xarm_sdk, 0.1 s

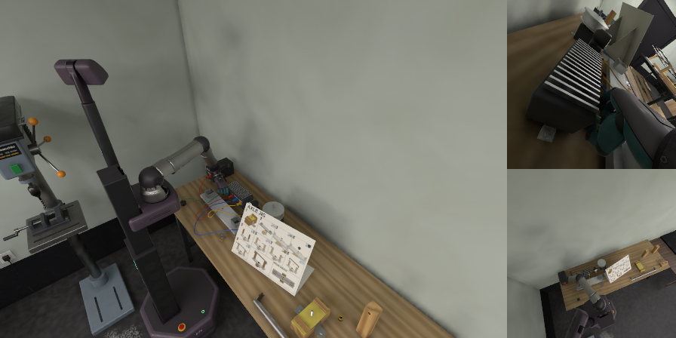R 529 129 25, -1 -11 -99, -16 -98 11, 0, tips 16 39 104, 18 60 108, 6 45 63, -10 43 56, -22 42 51. Base. Camera -172 -1129 1229, 50 65 -57, 78 -62 -3
arm.set_servo_cartesian([529.3, 128.9, 24.7, 173.7, -0.5, -9.2])
arm.set_gripper_position(0)
arm.move_thumb(15.5, 38.7, 103.6)
arm.move_index(18.0, 59.9, 108.1)
arm.move_middle(6.4, 45.2, 62.5)
arm.move_ring(-10.0, 42.7, 56.1)
arm.move_little(-21.8, 41.6, 51.1)
base.move(0.0, 0.0, 0.0)

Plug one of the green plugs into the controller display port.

arm.set_servo_cartesian([541.3, 128.5, 29.4, 173.8, -0.7, -8.7])
arm.move_thumb(20.0, 55.4, 93.0)
arm.move_index(23.4, 37.1, 93.1)
arm.move_middle(6.5, 45.2, 62.5)
arm.move_ring(-10.1, 42.9, 55.8)
arm.move_little(-21.3, 41.2, 51.8)
